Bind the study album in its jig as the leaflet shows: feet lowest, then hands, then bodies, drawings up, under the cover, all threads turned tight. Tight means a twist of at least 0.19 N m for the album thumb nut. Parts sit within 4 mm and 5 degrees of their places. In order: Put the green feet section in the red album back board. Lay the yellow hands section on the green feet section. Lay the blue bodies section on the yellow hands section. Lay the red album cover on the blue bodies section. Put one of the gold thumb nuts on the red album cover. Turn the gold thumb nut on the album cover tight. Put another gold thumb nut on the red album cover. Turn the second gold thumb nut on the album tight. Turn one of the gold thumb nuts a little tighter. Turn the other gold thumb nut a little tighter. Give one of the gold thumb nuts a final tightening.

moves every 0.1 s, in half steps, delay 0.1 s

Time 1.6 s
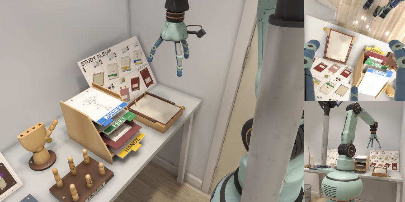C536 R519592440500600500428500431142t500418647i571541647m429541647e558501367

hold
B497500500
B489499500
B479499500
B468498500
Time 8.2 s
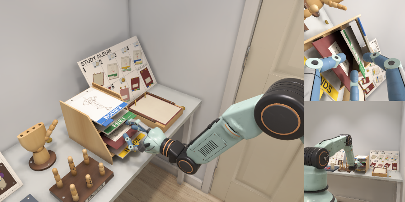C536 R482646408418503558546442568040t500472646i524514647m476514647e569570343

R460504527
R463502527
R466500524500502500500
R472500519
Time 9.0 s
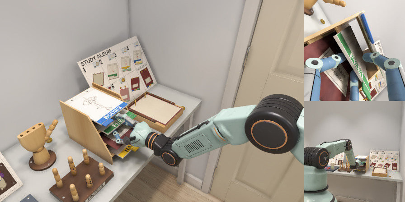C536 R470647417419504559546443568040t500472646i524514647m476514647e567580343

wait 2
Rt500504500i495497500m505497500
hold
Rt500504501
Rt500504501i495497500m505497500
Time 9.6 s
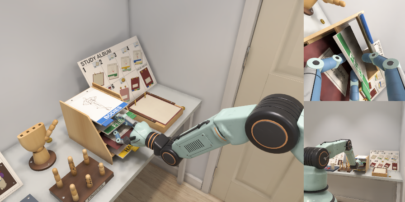C536 R470647417419504559546443568034t500475646i522512647m479512647e567580343

Rt500505500i495497500m505497500
Rt500506500i495497500m506497500
Rt500506499i495497499m506497499
Rt500505500i495497500m506497499
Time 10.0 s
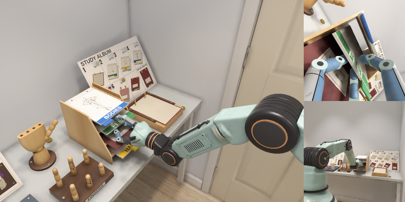C536 R470647417419504559546443568023t500480647i516509647m483509647e567580343

Rt500505500i495497500m506497499
Rt500505500i496498500m505498500
Rt500505500i495497500m505498500
Rt500505500i499500500m506498500
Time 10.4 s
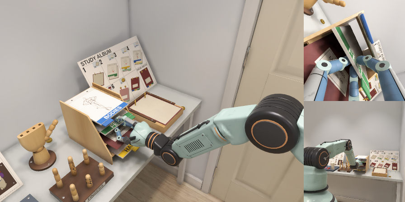C536 R470647417419504559546443568011t500486647i511506647m488505647e567580343

Rt500500499m507498499
Rm508497499
Rt500509495i485491491m513494492
Rt500519491i475486483m523489483
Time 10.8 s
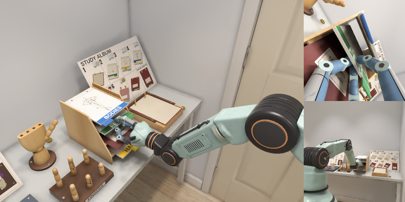C536 R470647417419504559546443568008t500488646i512507648m491503648e567580343

Rt500524486i467482474m529485474
Rm528487475
R503498497501500504500t500515491i474485482m522490483
R508496493506500510500t500514492i477486484m520491485
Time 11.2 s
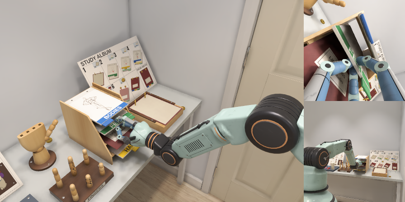C536 R470647417419504558546443568001t500493645i510506647m494501646e567580343

R521494485512500516500
R539492472513500518500i476485483
R558492458510500515500t500515491i475485482m522490483
R575494446508500509500t500517489i473483479m524488481
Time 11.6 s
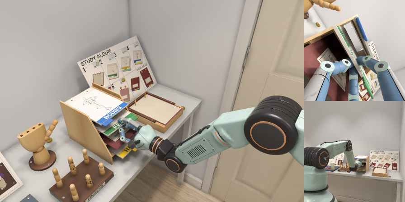C536 R475645413419492558552443564001t500493645i510506647m494501646e567581344

R584496441t500520488i470482476m527487478
R587496438503500503500t500520487i469481474m528487476
R588496437
R588498437503500503500
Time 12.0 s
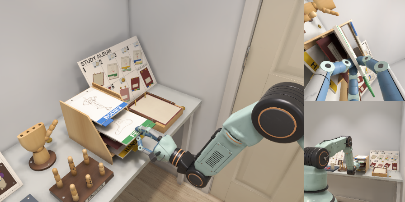C536 R493644400420487558554443562001t500493645i510506647m493501646e569571343

R588498461
R588496501503500503500
R582494540
R573494569
